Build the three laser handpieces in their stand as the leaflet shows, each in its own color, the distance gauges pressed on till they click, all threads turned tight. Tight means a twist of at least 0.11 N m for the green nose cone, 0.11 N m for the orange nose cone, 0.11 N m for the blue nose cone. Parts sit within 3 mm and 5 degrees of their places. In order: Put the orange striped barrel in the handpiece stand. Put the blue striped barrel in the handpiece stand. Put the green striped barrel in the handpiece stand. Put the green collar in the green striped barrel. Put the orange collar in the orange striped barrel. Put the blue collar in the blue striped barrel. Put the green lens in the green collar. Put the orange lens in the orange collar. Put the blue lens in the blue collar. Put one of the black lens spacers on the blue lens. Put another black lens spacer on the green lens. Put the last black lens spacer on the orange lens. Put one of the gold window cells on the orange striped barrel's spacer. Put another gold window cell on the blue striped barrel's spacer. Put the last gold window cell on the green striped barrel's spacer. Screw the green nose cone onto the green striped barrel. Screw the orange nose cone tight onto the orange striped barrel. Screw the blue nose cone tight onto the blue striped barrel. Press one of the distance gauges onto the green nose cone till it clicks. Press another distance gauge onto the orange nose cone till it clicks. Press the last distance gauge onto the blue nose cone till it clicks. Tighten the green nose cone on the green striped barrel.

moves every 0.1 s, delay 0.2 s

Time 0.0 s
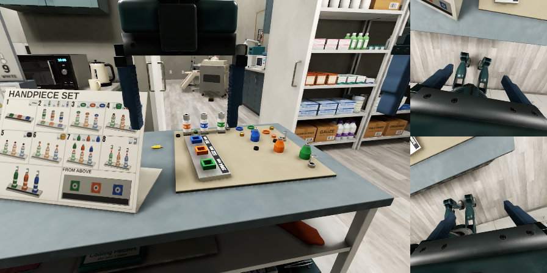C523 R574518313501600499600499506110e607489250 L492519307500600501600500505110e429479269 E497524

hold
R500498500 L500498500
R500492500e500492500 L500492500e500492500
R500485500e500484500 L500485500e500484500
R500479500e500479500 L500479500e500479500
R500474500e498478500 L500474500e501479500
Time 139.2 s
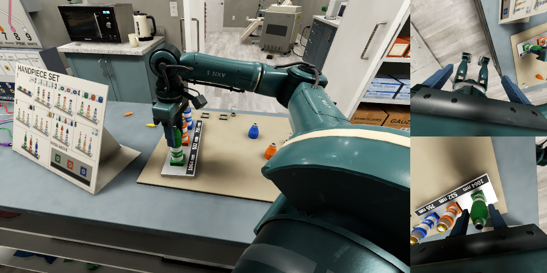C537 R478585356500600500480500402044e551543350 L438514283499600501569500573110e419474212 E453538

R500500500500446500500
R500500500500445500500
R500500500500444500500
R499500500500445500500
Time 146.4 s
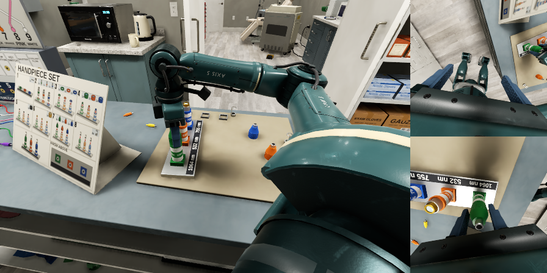C537 R478585356500600500527500404044e551543350 L438514283499600501569500573110e419474212 E453538

R500500500500446500500e502497500
R500500500500445500500
R500500500500445500500
R500500500500445500500
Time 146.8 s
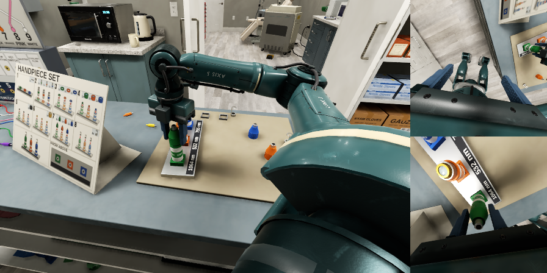C537 R478585356500600500594500465044e551542350 L438514283499600501569500573110e419474212 E453538

R500500500500446500500
R500500500500445500500
R500500500501444500500
R500500500501449500500
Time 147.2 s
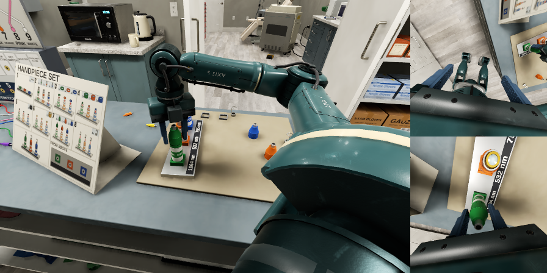C537 R478585356500600500589500545044e551543350 L438514283499600501569500573110e419474212 E453538

R500500500500468500500
R500500500500489500500
hold
R500500500500500499481
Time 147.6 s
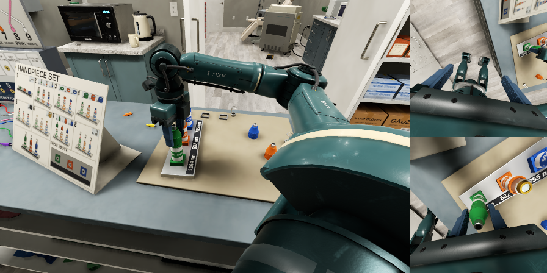C537 R477585356500600500540500592044e551543350 L438514283499600501569500573110e419474212 E453538

Re500495501
Le500500500
Re502499499
R500500500500504501500
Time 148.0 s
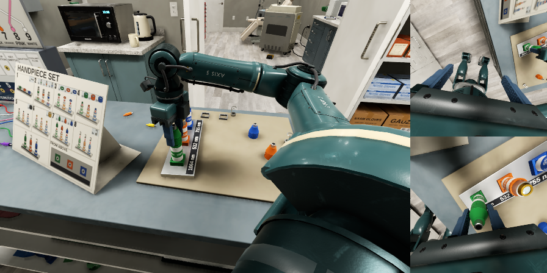C537 R477584356501600500538500592036e551542350 L438513283499600501569500573110e420474212 E453538

R500500500500523500500
R500500500500544500500
R500500500500554500500
R500500500500554500500
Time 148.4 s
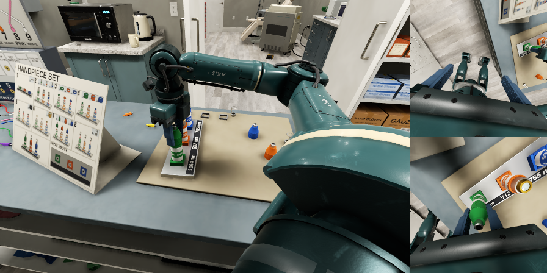C537 R477585356500600500551500586035e551542350 L438514283499600501569500573110e419474212 E453538

R500500500500555500500
R500500500500555500500
R500500500500555501500
R499500500500554501500
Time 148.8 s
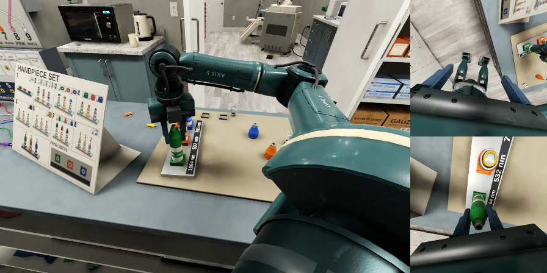C537 R478585356500600500598500521035e551542350 L438514283499600501569500573110e419474212 E453538

R499500500500555500500
R499500500500555500500
R499500500500555501500e501497500
R499500500500555501500
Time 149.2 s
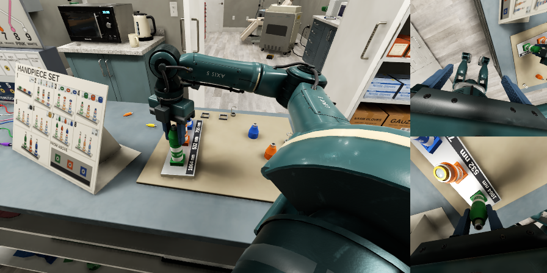C537 R478585356501600500581499442035e551543350 L438514283499600501569500573110e419474212 E453538

R500500500500554501500
R500500501500555501500
R500500501500555500500
R499500500500555500500
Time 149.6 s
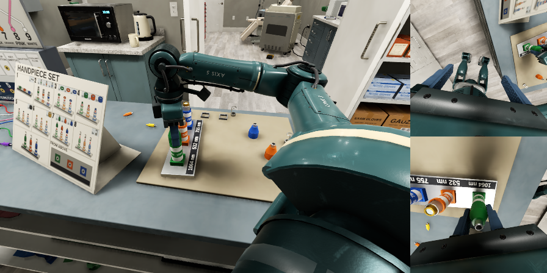C537 R478585356500600500512500401035e551542350 L438514283499600501569500573110e419474212 E453538

R499500500500555500500
R500500500500554500500e501497500
R500500500500555500500
R500500500500555500500
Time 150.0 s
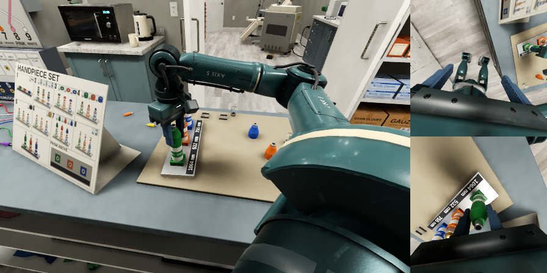C537 R477585356500600500435500424035e551543350 L438514283499600501569500573110e419474212 E453538

R500500500500554500500
R499500500500555500500
R499500500500555500500
R499500500500555501500
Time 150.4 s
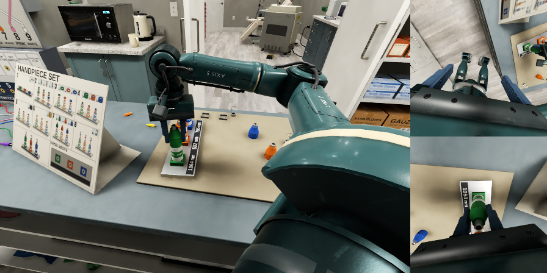C537 R478585356500600500400500497035e551542350 L438514283499600501569500573110e419474212 E453538

R500500500500555501500e501496500
R499500500500551501500
R499500500500532501500
hold
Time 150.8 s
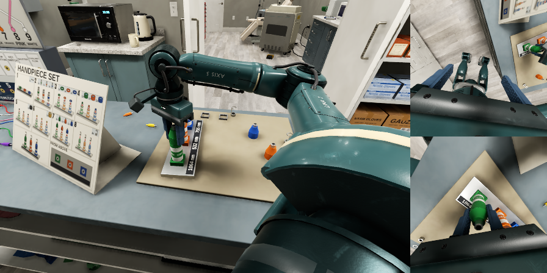C537 R478585356501600500430501572035e551542350 L438514283499600501569500573110e419474212 E453538

hold
hold
R500500501500500500510
hold
